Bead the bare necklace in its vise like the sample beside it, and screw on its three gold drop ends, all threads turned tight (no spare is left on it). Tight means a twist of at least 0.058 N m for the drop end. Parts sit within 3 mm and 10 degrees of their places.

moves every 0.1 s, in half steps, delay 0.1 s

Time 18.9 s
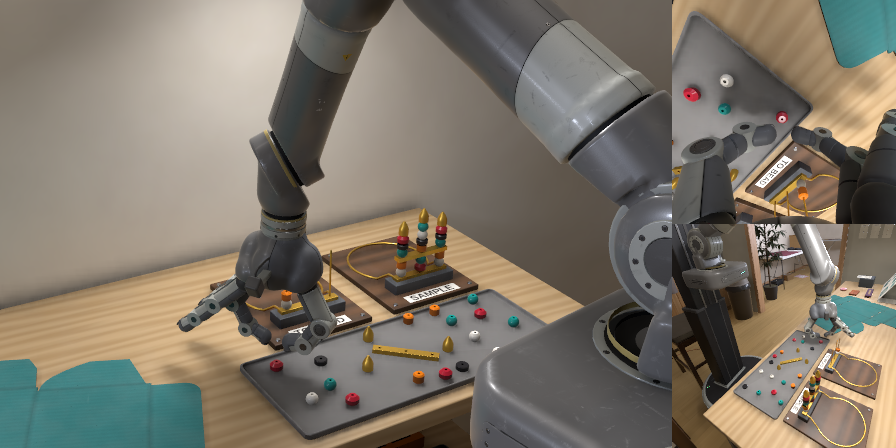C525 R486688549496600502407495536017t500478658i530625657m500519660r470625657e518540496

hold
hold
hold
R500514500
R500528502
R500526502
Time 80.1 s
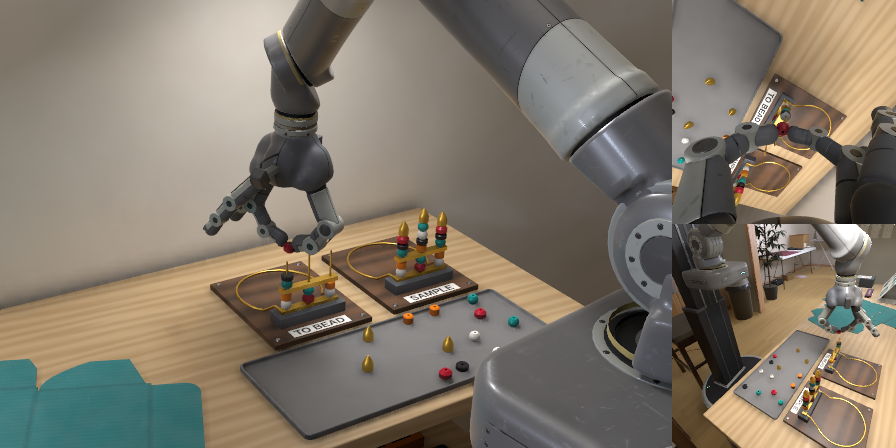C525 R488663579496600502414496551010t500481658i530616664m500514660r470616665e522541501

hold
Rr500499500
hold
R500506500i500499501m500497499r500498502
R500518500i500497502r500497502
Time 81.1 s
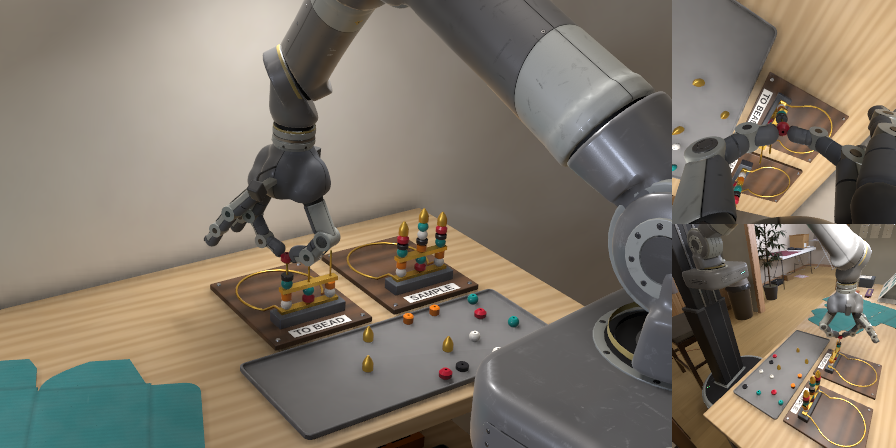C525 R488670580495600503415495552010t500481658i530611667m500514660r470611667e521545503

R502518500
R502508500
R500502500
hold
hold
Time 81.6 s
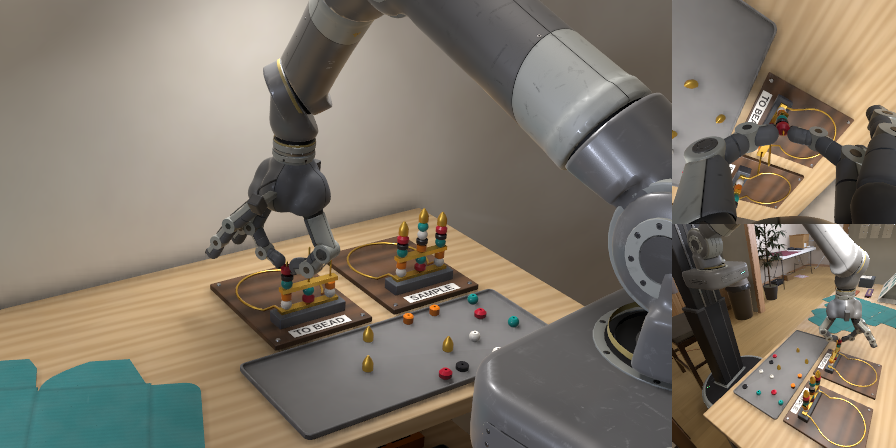C525 R488673580495600503415495552010t500481658i530611667m500514660r470611667e521546504

Rm500498499
R500496500t500501500m500499500
R500484500t500499500m500501500
R502470500500498500500t500497500m500502500
R510450501500488500500m500503500
R522440505500474500500t500499500i500506496m500504500r500506496
R551456511500452500500i500509493r500510493
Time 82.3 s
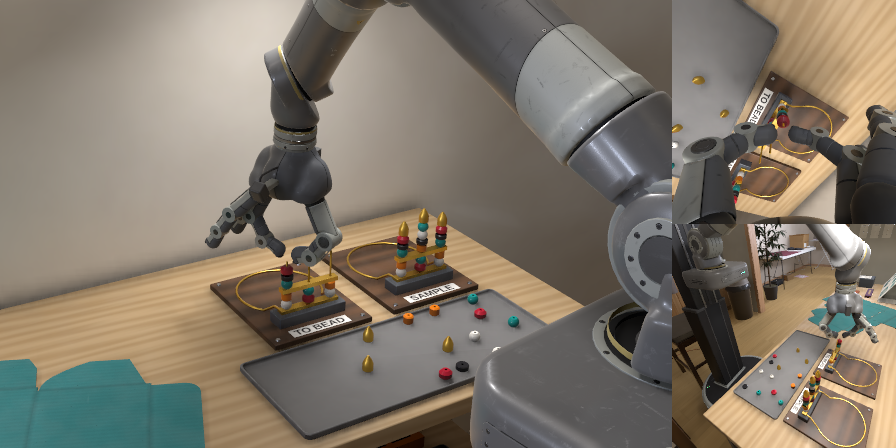C525 R489665580495600503411494546015t500479658i530611667m500517660r470611667e525540502

R581484515500434498500i500510492r500510492
R597512520498422498500i500508494r500507494e562488536
R600532522498416500500i500505496r500505496e565502546
R599548520500414500500i500502498
R601556520500416500500
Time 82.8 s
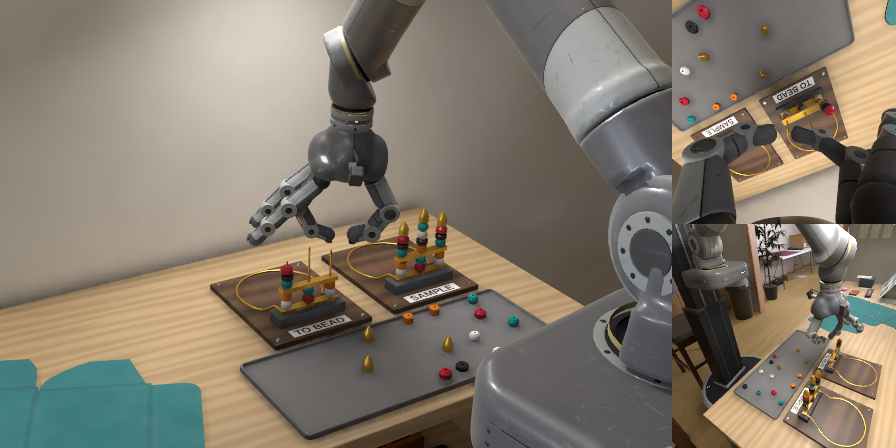C525 R513666585495600499403495478017t500479658i530623658m500519660r470624657e543537512

R599560520500436500500
R597566520500462500500i500503497
R585564517500482500500i500503497
R571558514i500506495
R551546511
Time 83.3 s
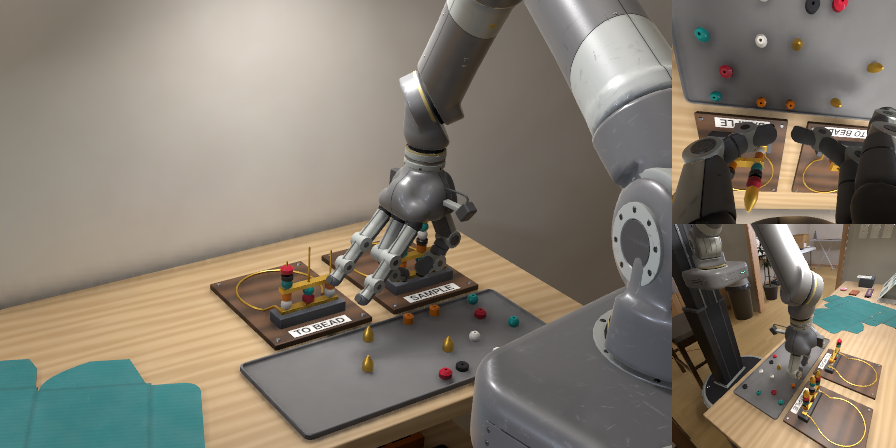C525 R539683590496600496421494439017t500479658i530618663m500519660r470624657e558546524

R528532506i500505496
R510516501i500503497
R502504498
hold
hold
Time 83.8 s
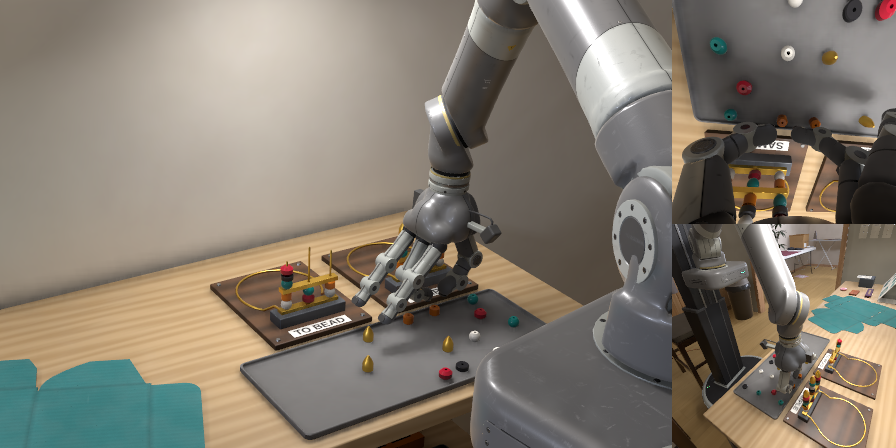C525 R545689591496600497421495439017t500479658i530624657m500519660r470624657e560549526

R500512500
R500524500
R500524500
R500516502
R500510500
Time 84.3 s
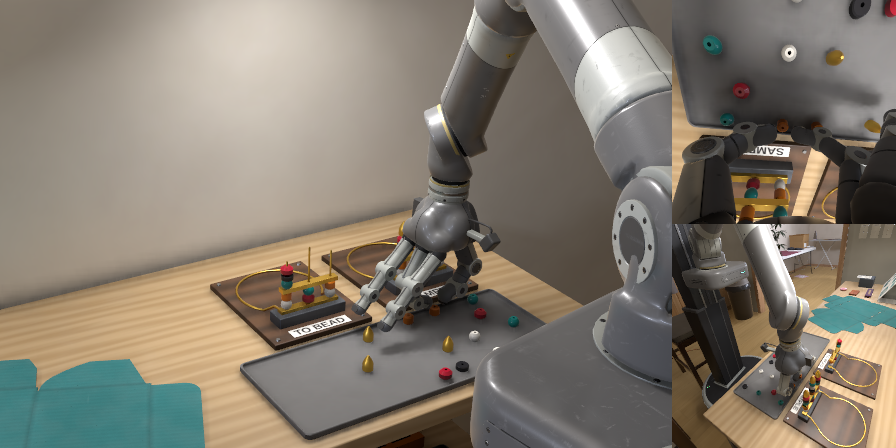C525 R545693591496600497421495439017t500479658i530625657m500519660r470624657e560552527

R500506500
hold
hold
hold
Rt500505500m500494500
hold
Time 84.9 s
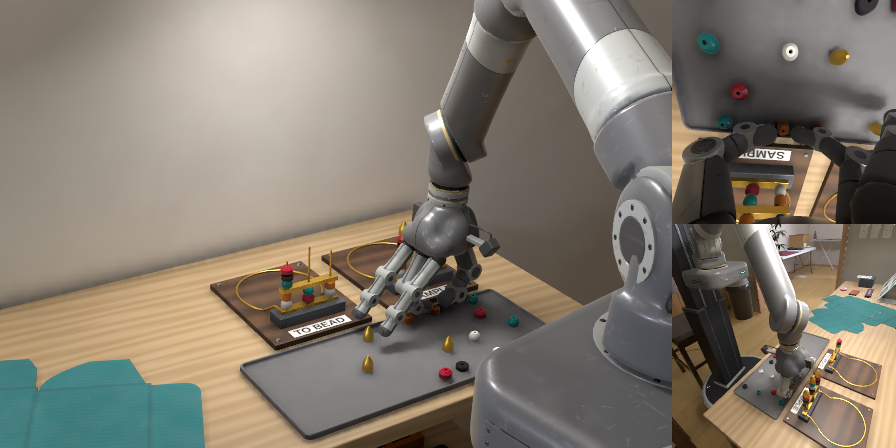C525 R545694591496600497421495439015t500480658i530625657m500518661r470624657e560553527

Rt500505500m500494500
Rt500504500m500494500
Rt500499500m500498499
Rt500500499i500496503m500497498r500497502
Ri500494505r500496504
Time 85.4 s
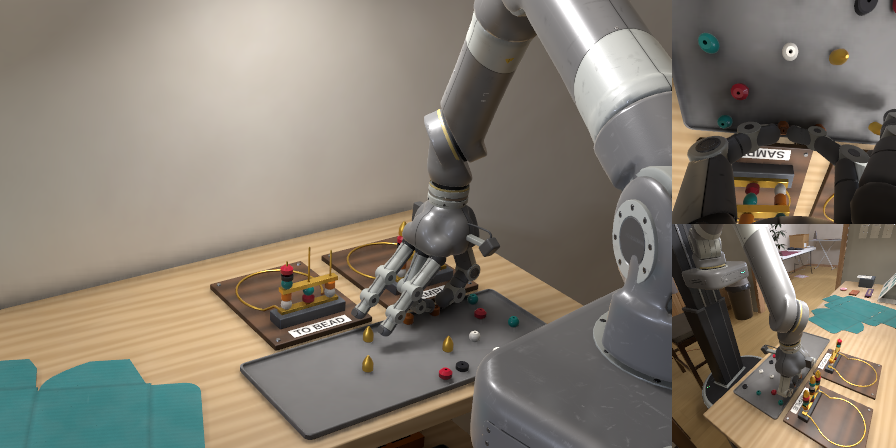C525 R545694591496600497421495439007t500482659i530624658m500513661r470623658e560552527

Ri500494505r500494505
R500494500i500495504m500499499r500495504
R500484500
R498464498t500501499i500498502r500498502
R494442498e493462478
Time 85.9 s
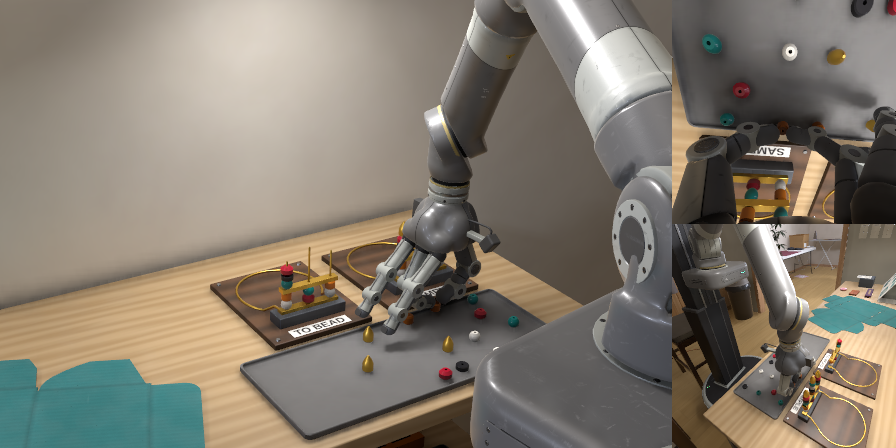C525 R544690591496600497421495439007t500482658i530617663m500513660r470617663e560549526

R482424497500502500500
R466412494500510500500t500502499i500499501m500497499r500502498
R449410493498528500500
R431418492498552500500
R417432491500570498500i500501499
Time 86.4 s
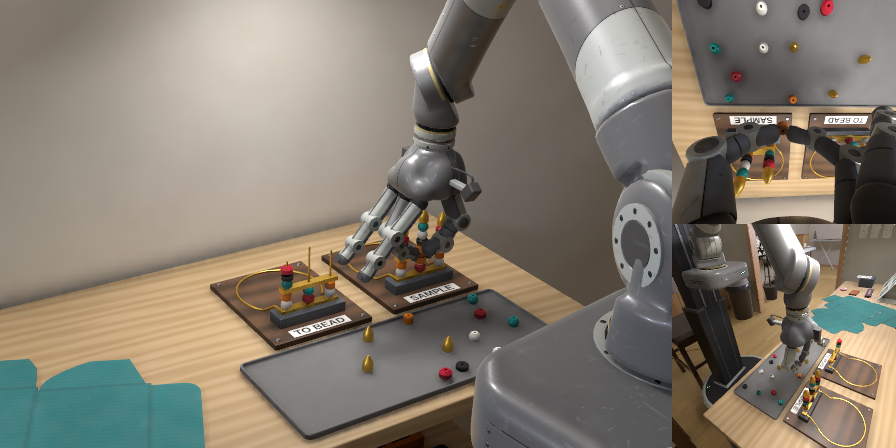C525 R533667590495600498409494459007t500482658i530616664m500513661r470615665e554536516

R407446488498580498500
R399460486498584500500
R397474486500582500500i500499501
R401488486500572500500e424516465
R413498489500556500500
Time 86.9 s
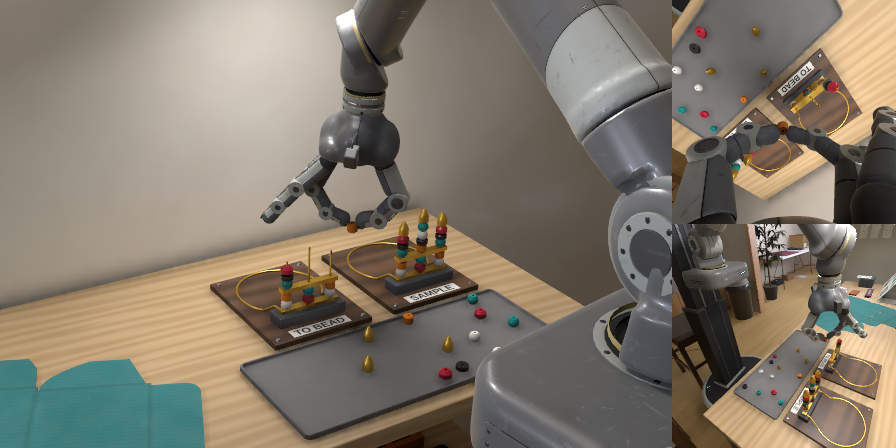C525 R506657586495600502406495533007t500482658i530616664m500513661r470615665e534535505

R437506492500538500500i500501499
R464512496500522500500
R486510499500510500500
R494504498i500499500
R500500500500500502500
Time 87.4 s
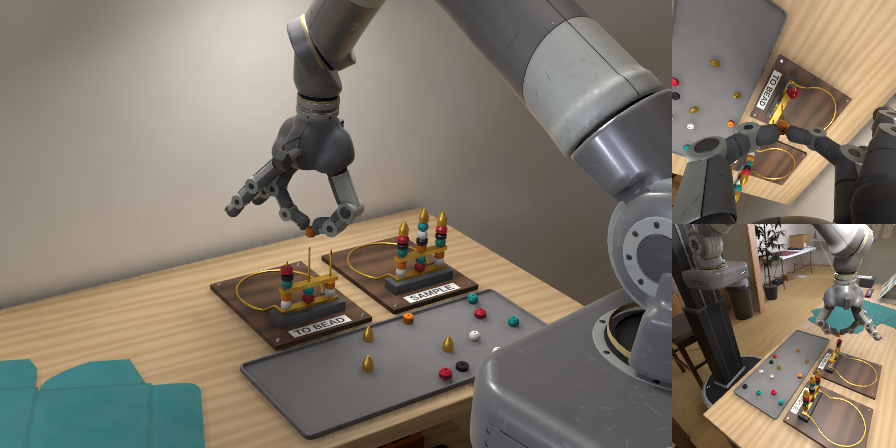C525 R496659585496600502415495552007t500482658i530617664m500513661r470615665e526539503

hold
R500500500
R498506500i500499501r500504497
R500518500i500497502r500503498
R500524500i500497503
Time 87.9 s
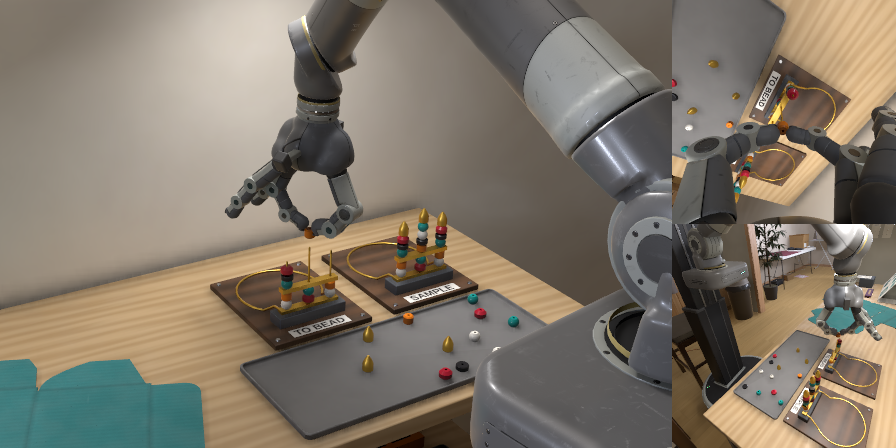C525 R496661585495600502415495552007t500482658i530614665m500513661r470617664e527540504

R500522500i500497502
R500524500
R500536500
R502550500i500499501r500499501
R502560500
